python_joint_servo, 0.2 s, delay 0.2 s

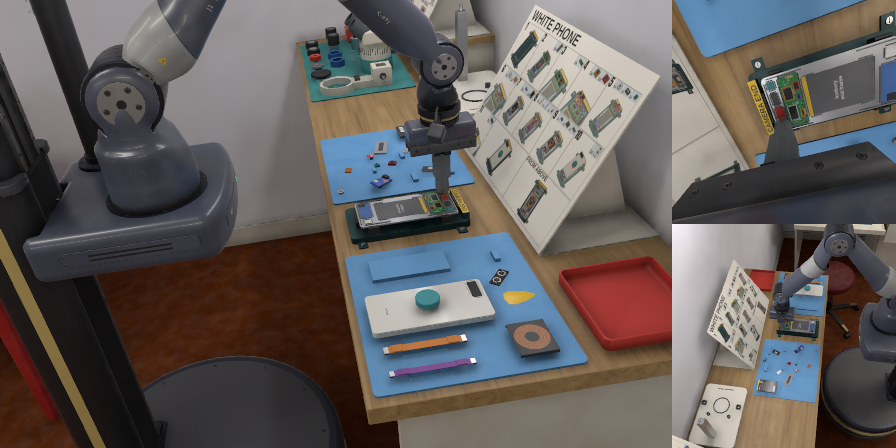R joints -4 53 86 0 40 93, 534 31 45, 1 0 -100, -100 -1 -1, 0. Torso joints 505. Base. Camera 316 -914 593, 2 85 -53, 99 -10 -12
arm.servo_j([-0.063, 0.933, 1.493, 0.003, 0.704, 1.622])
arm.gripper.move(0.000)
torso.move(0.505)
base.move(0.000, 0.000, 0.000)

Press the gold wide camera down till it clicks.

arm.servo_j([-0.063, 0.933, 1.495, 0.004, 0.705, 1.621])
